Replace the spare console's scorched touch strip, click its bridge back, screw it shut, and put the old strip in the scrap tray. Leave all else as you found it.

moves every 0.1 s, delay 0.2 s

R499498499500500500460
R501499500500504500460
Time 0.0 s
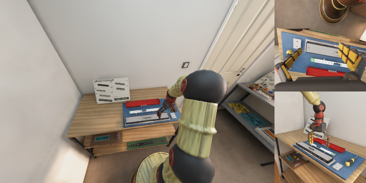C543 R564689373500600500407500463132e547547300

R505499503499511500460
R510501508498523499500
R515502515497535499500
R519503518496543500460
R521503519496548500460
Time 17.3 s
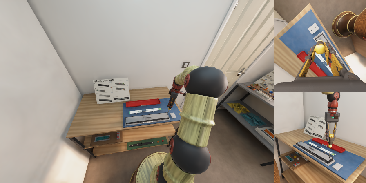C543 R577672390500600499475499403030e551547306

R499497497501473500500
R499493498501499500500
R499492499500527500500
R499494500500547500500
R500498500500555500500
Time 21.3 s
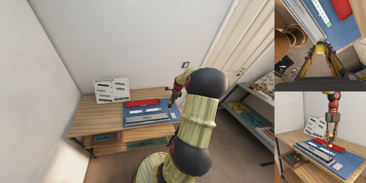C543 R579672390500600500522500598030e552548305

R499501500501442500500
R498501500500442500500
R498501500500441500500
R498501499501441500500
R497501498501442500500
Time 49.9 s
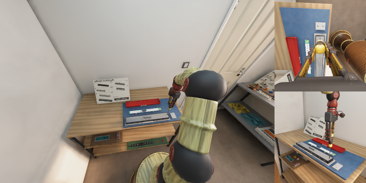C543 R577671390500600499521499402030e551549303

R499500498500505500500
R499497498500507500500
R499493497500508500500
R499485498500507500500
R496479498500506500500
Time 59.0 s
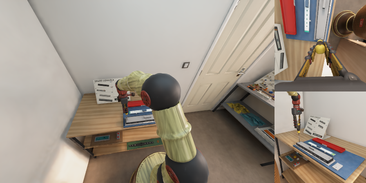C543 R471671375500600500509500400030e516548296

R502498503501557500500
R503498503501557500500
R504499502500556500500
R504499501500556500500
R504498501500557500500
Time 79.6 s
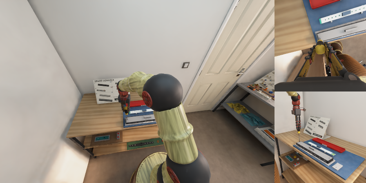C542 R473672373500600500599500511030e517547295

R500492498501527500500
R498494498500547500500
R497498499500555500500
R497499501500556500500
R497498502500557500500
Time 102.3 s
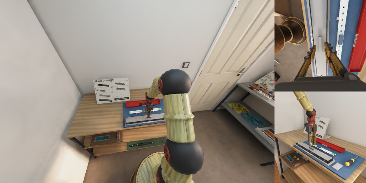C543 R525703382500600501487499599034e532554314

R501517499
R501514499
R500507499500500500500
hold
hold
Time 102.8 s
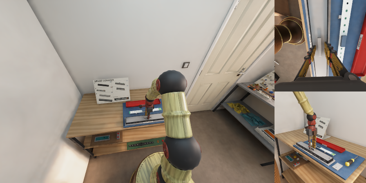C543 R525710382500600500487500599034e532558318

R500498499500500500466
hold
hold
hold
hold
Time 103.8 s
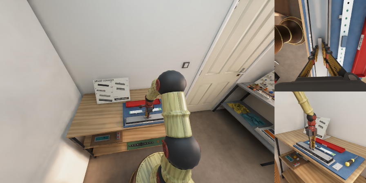C543 R525710382500600500487500599014e532558319

hold
hold
hold
hold
R501495499
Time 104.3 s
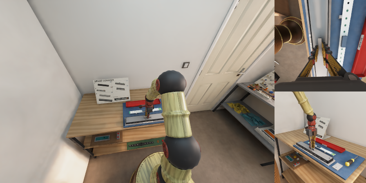C543 R525710382500600500487500599013e532558319

R501492499
R500490499
R500490499
hold
R500496499
hold
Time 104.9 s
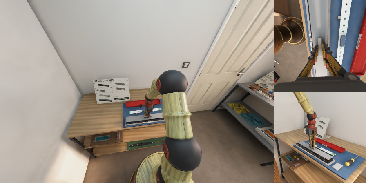C543 R525707382500600500487500599013e532556316

hold
hold
R499492499500499500500
R496486499500497500500
R484483500499490500500
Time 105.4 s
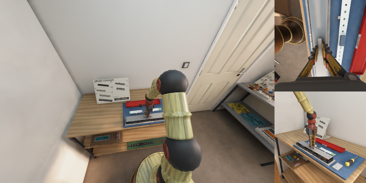C543 R525706382500600500486500599013e532556316

R470486499497482499500
R456491501496474498500
R447497503495468498500
R443500502495465498500
R442500501496464498500
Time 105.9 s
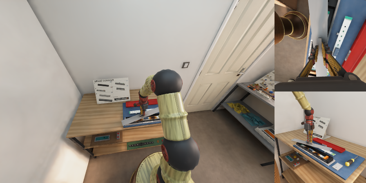C543 R507701384504600495450506586013e522556316

R443499501496464498500
R444499502497465497500
R444500502498465496500
R444500503498465496500
R446502503499467496500
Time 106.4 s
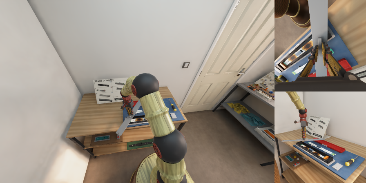C543 R476702384516599494408517535013e503563319

R452505502500470497500
R467512501500478498500
R481520501500487499500
R493526501500494500500
R499527500
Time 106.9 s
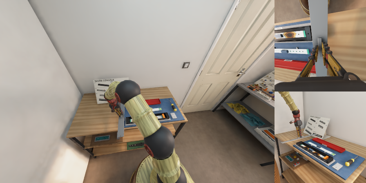C543 R454708386524597502404524488013e489572321

R502521499
R502514499
R502507499
R502504499501500500521
hold
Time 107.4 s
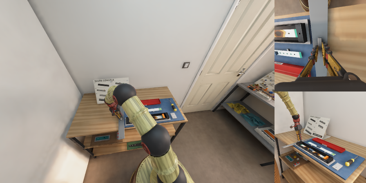C543 R453719386523597503404523487013e485578324

hold
hold
hold
hold
hold
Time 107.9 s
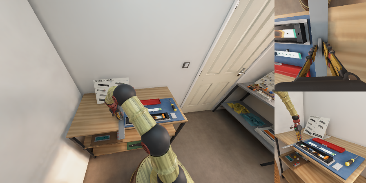C543 R453720386523597503404524487034e485579324

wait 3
R502498500
hold
R502498500
hold
hold
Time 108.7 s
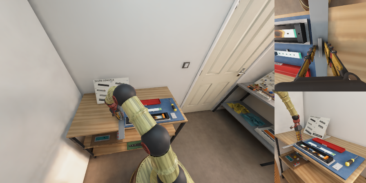C543 R454719386523597503404524487034e485579324

R501491499
R502482499
R502469499
R504460499
R513461500500500501500
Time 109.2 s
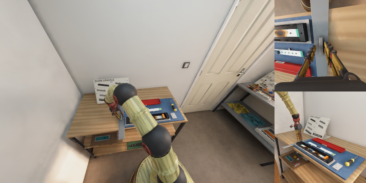C543 R454713386523597503404524487034e487574322

R527469500499500502491
R543481501499500502500
R556491501499500503500
R563498500499500503500
R564498501499500503500
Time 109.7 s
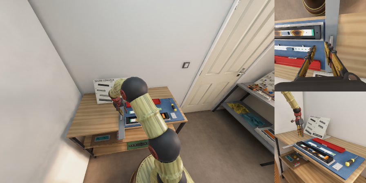C543 R471699386519598503403519486034e501562317

R563498500499501503500
R563499500500501503500
R564498500500500503500
R564498501500500503500
R564499501499500503500
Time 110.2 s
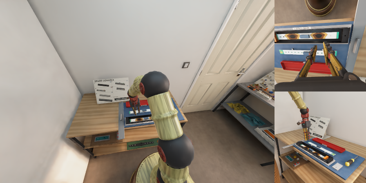C543 R505699387512599502402512487025e519556315

R564499500499500502500
R564498500500500502500
R563498501500500503500
R563498500500500503500
R563499500499500502500
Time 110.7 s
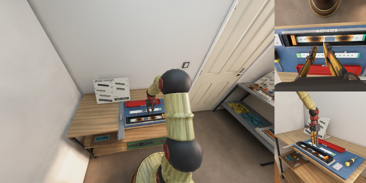C543 R539699388505600501401505487025e537554315

R558501501499500502500
R549504501500500502500
R533510500
R518514499
R506514499500500499500
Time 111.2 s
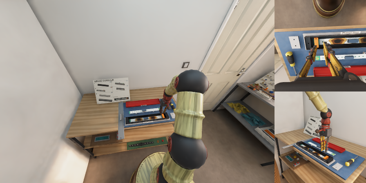C543 R566702388499600500401499487025e550557317

R500510499
hold
hold
hold
hold
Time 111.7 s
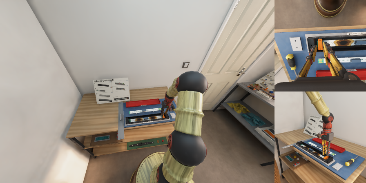C543 R568707388500600500401500487025e552560320

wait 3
R499499498
R498499498
R498498498
hold
hold
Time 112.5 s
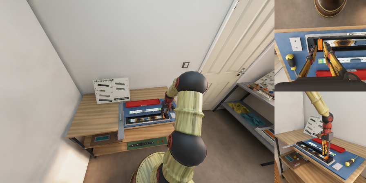C543 R568707388500600500401500487025e552560320

hold
R500503499
R499509499
R499514498
R499516499
R500513499
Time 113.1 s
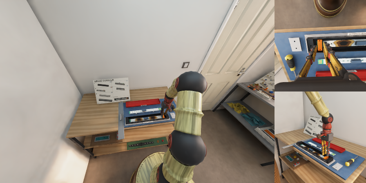C543 R568710388500600500401500487025e552562322

R500507499
hold
R499499498
R499498498500500500475
hold
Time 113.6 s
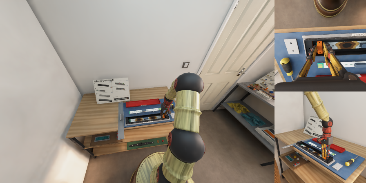C543 R568716388500600500401500487025e553564324

hold
hold
hold
hold
hold
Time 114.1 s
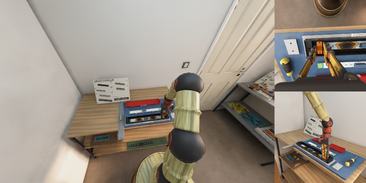C543 R568716388500600500401500487020e553564325

hold
hold
hold
hold
hold
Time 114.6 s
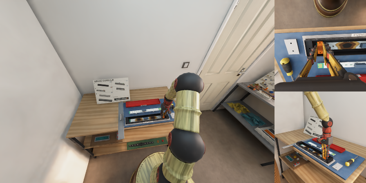C543 R568716388500600500401500486019e553564324

R499498499500496500500
R499498499500495500500
R499498499500502500500
R499498499500508500500
R499497499501504500500
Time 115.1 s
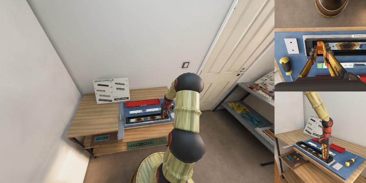C543 R568716388500600500401500485019e553564325

R499496499501498500500
R499495499500497500500
R499495499
hold
hold
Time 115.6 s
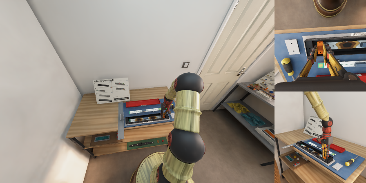C543 R568715388500600500401500488019e553564324

hold
hold
hold
R499496499
R499493499
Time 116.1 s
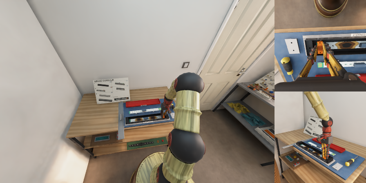C543 R568715388500600500401500486019e553564324

R500486499
R501480501
R505478510
R510481520
R515489532
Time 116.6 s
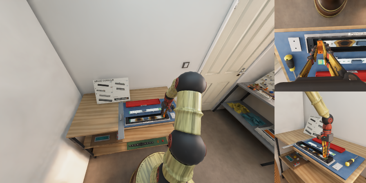C543 R569707390500600500401500486019e553561322

R519495541
R521500543
R521501542
R516507532
R510513522
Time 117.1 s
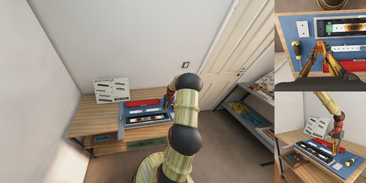C543 R579706411499600498401499486019e558570332

R505520510
R501522502
R499520498
R499513499
R499507499
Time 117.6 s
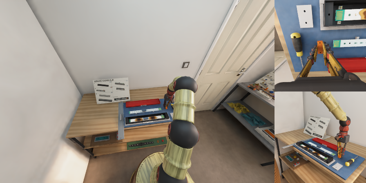C543 R582716417500600499401500486019e560579340

R500503498501500500513
hold
R500500498500500500500
hold
hold
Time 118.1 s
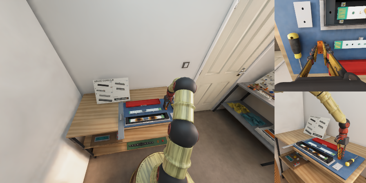C543 R582718418500600500401500486019e561580341

hold
R499497499
hold
hold
hold
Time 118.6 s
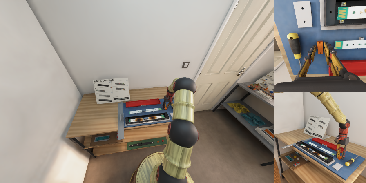C543 R582719418500600500401500486032e561581341

R500491498
R499483498
R496472497500503500500
R489467493500507500495
R476470485500517500500
R462480476500528500500
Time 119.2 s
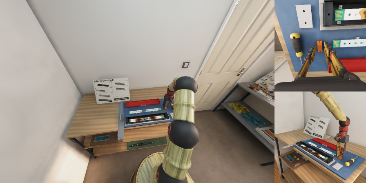C543 R581711417500600500401500490032e558574336

R451488471500535500500
R445492467499539500500
R444493466499542500500
R444494465499542501500
R444494465500542501500
